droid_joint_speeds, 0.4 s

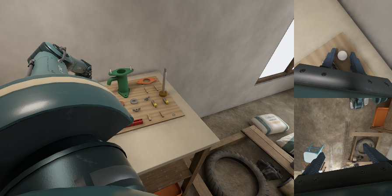R joints -4 119 20 109 122 -93 26, 357 -382 371, 0 0 -100, 0 100 0, 110. L joints 71 87 -126 41 -80 44 80, 151 862 38, -21 46 -86, 90 43 1, 41. Torso joints 421. Base. Head 54 40. Camera 79 69 558, 45 62 -64, 81 -58 0

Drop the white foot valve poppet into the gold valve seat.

[0.00, 0.00, 0.00, 0.00, 0.00, 0.00, 0.00, 0.00, 0.00, 0.00, 0.00, 0.00, 0.00, 0.00, 0.00, 0.81, 0.000, 0.000, 0.000, 0.000, 0.00, 0.00]
